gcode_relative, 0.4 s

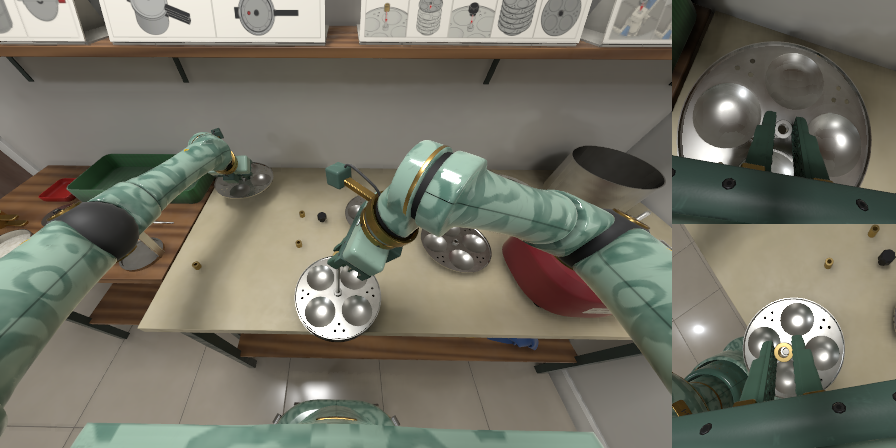R 367 0 214, 18 44 -88, 93 -36 1, 17. L 761 318 73, 59 4 -81, 7 -100 1, 17. Base. Camera 163 1 541, 64 1 -77, 1 -100 0

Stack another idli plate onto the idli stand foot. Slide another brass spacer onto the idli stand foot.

T1 G91 G1 X0.2 Y-0.2 Z-11.1 A0.0 B0.0 C0.0 S0.0
T2 G91 G1 X0.0 Y0.0 Z0.0 A0.0 B0.0 C0.0 S0.0
